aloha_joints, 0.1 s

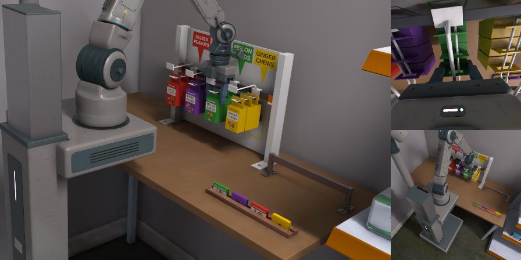R joints -15 24 -28 121 18 39 -25, 471 -61 191, -1 0 -100, 0 -100 0, 53. Torso joints 565. Base. Camera -724 -1176 707, 66 66 -36, 73 -68 8
[-0.269, 0.428, -0.492, 2.118, 0.318, 0.673, -0.441, 0.48, 0.565, 0.000, 0.000, 0.000]

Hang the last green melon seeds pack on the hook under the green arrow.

[-0.275, 0.425, -0.495, 2.123, 0.314, 0.662, -0.435, 0.65, 0.565, 0.000, 0.000, 0.001]
